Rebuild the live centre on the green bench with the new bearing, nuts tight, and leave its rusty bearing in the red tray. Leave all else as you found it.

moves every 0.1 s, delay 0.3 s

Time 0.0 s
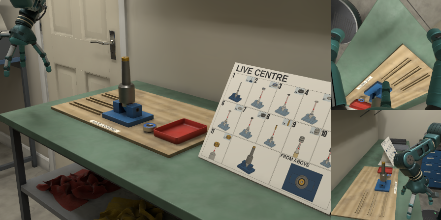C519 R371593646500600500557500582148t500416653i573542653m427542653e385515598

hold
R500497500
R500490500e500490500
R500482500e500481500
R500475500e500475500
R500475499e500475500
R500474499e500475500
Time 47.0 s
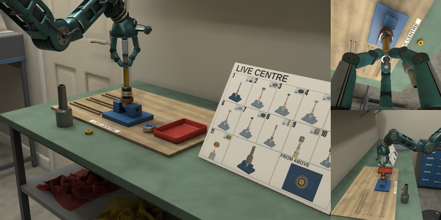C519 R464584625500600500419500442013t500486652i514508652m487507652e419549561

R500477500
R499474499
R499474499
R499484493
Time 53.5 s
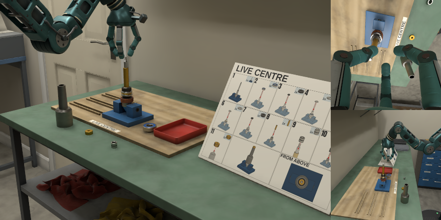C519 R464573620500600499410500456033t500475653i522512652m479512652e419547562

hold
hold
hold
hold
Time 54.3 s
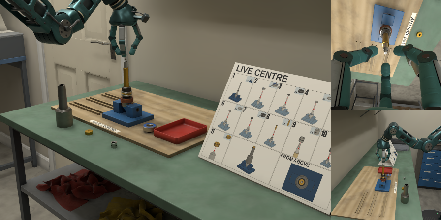C519 R464575625500600500411500454033t500475653i522512652m479512652e420545564

R500530499
R500527500
R500520500
R500512500
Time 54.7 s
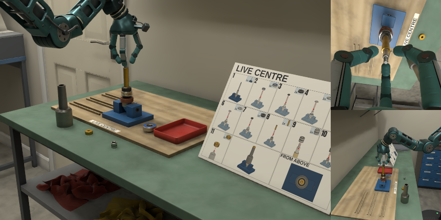C519 R464585625500600500411500454032t500476653i521512652m479512652e418548562

R500505500
hold
hold
R500500500t500503500i498499500m502499500
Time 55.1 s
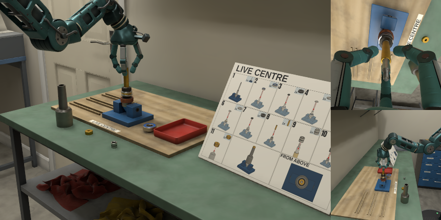C519 R464591625500600500411500454032t500476653i521512652m479512652e418549561

Rt500505500i496498500m504498500
Rt500505500i496498500
Rt500505500i496497500m504498500
Rt500505500i496497500m504498500
Rt500505500i496497500m504498500
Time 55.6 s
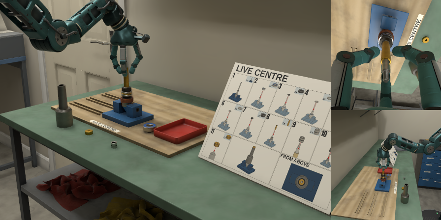C519 R464591625500600500411500454025t500480653i518510653m481511652e418549561

Rt500505500i495497500m504498500
Rt500500499i495497500m504498500
Rt500499499i500500499m504498500
Rt500507497i493496496m506497497
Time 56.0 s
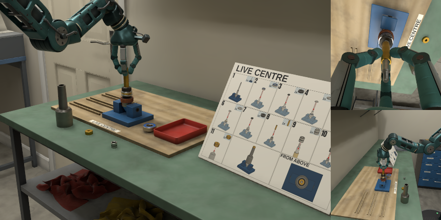C519 R464591625500600500411500454015t500485653i514508653m486508652e418549561

Rt500516493i484490489m515491490
Rt500521489i476486484m522487484
R500499500t500516492i480488488m517490489
R499494500i481489488
R499488500
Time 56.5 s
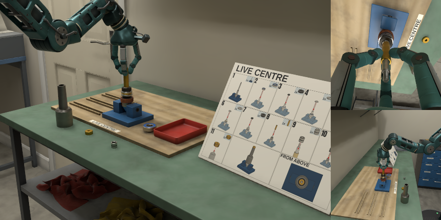C519 R464591625500600500411500454012t500486652i513507652m488507652e418549561

R500482500
R500477500
R500469500
R499463500
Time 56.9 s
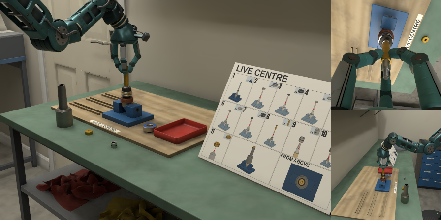C519 R464588625500600500411500454011t500486652i513507652m488507652e418549561

R500456500t500518491i479487486m519488487
R500454500t500520490i477486484m522487485
R500459500t500521488i474484482m524486483
R498469499i474484482
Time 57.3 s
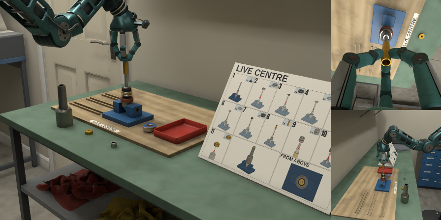C519 R464575625500600500411500454011t500486652i513507652m488507652e420544565

R494480498500498500500i474484482
R487490497500496500500i475484482
R477505495499496500500
R469520493
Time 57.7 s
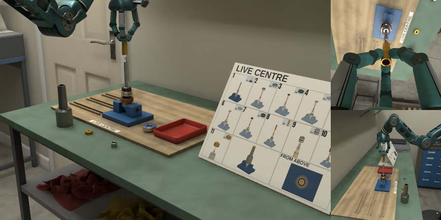C519 R464560625500600500411500454011t500487652i512507652m488507652e422539569

R468534493500501501500
R470543495500502501500
R475548496500503500500
R477549497
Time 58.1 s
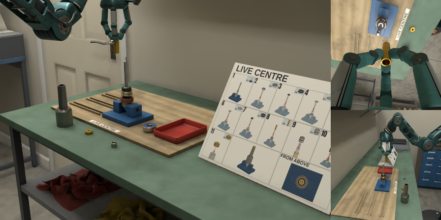C519 R454564622500600500413500450011t500487652i512507652m488507652e415547565

R478550498500502500500
R479550499500502500500
R480551499
R482551499500501500500
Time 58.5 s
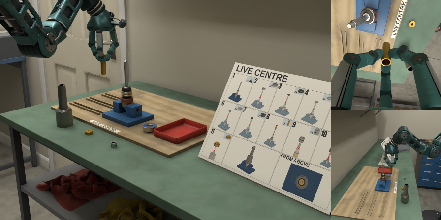C519 R443583621500600500411500453011t500487652i512507652m488507652e406556557

R486548499i475484482
R489543500i475484482
R494532500i475484482
R497520500i475484482
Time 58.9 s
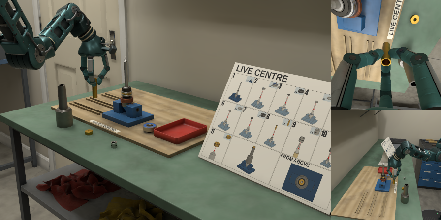C519 R436605621500600499411500455011t500487652i512507652m488507652e401561551

R499509500i475484482
Ri475484482
Ri475484482
Ri475484482
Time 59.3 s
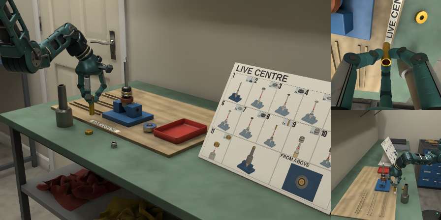C519 R433617621500600499410500455011t500487652i512507652m488507652e400562549

Ri475484482m524486482
R500504500i475484482
R500509500i475484482
R500510500i475484482
R500508500i475484482
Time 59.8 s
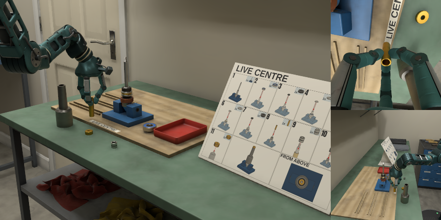C519 R433617621500600500411500455011t500487652i512507652m488507652e400562549

Ri475484482
Ri475484482
Ri475484482
Ri475484482
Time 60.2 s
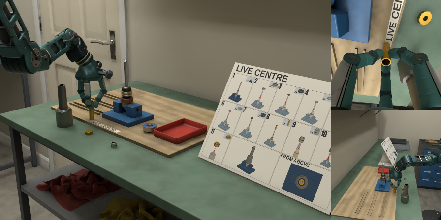C519 R433621621500600499411500455011t500487652i512507652m488507651e400562549

R500500500t500516491i481487487m518489488
Rt500506498i493495497m507496497
Rt500499500i501500500m499500500
Rt500499500
Rt500498499i501501499m499501499
Rt500498499i502501499m499501499
Rt500494500i505503500m495503500
Rt500489500i510506500m490506500
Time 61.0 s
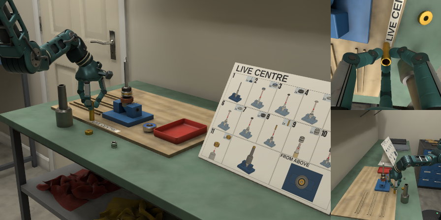C519 R433621621500600500410500455015t500485653i514508653m486508652e400562549

Rt500485500i513507500m486508501
Rt500485500i513508500m486508501
Rm491505501
hold
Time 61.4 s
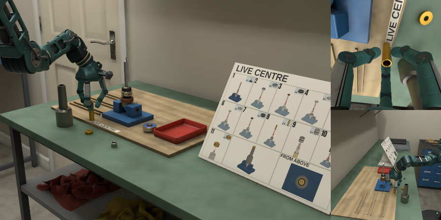C519 R433621621500600499410500455031t500476652i521512652m480512652e400562549

hold
hold
R500499500
R500494500
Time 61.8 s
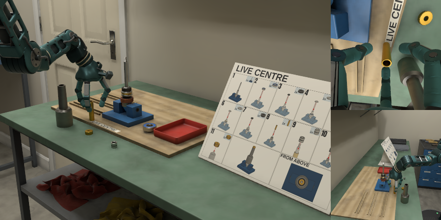C519 R433621621500600499410500455056t500464653i532518652m469518653e400562549

R500488500
R500483500
R501481499500501501500
R504481495499507502500
R509481489498513504500
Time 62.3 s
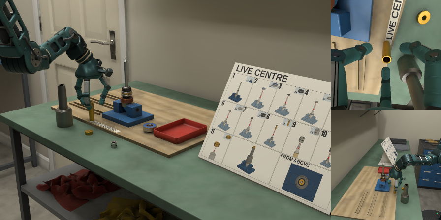C519 R433617621500600500410500455056t500464653i532518652m469518653e400562549

R516477482498521506500
R523472474498528507500
R530471470499534509500
R536474470500536512500
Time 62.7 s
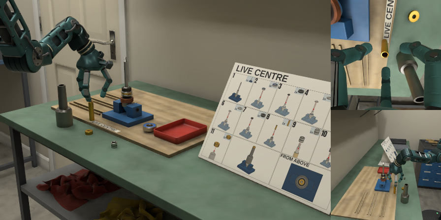C519 R436608616495600499404495472056t500464653i532518652m469518653e403561550

R539482476501536515500
R540492482503535517500
R536501491505535517500
R531505498507535515500
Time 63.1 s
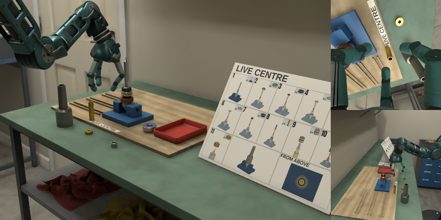C519 R450598605479598506404478520056t500464653i532518652m469518653e414558551

R522507506508536511500
R515508511508538508500
R507508514506539505500
R501507517504539502500
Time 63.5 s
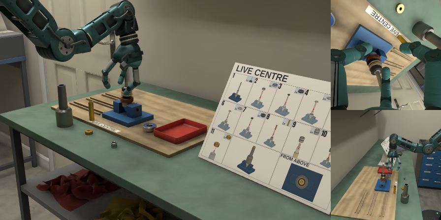C519 R462599605467590529432456559056t500464653i532518652m469518653e426553550

R497507520503539501500
R496507521502539501500
R496507522502538500500
R496507522502535500500
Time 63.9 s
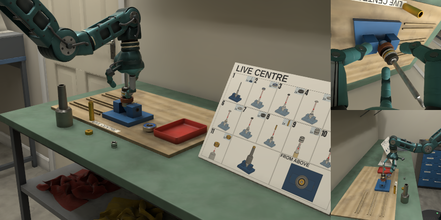C519 R464602612485586549475449582056t500464653i532518652m469518653e425554549

R498506517502526500500
R501504511502516500500
R501502506501508500500
hold
